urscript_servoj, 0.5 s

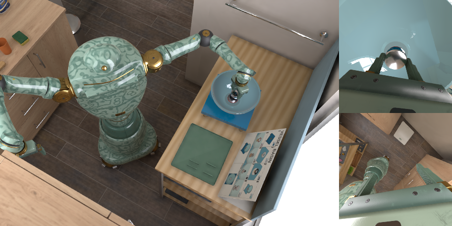R joints 15 132 -4 105 164 -103 40, 344 -453 373, 0 0 -100, 0 -100 0, 110. L joints 80 101 -77 86 -121 108 -138, 297 655 176, -1 0 -100, 100 2 -1, 56. Torso joints 356. Base. Camera 971 -50 1808, -38 17 -91, 36 93 2
servoj([0.2567, 2.3055, -0.0731, 1.8354, 2.8631, -1.7986, 0.7069]) # right
rq_move(0) # right
servoj([1.4018, 1.7697, -1.3355, 1.5070, -2.1174, 1.8772, -2.4094]) # left
rq_move(125) # left
set_torso([0.356])
set_base([0.000, 0.000, 0.0000])

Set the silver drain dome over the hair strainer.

servoj([1.3996, 1.7710, -1.3445, 1.5277, -2.1102, 1.8589, -2.3816]) # left
rq_move(148) # left
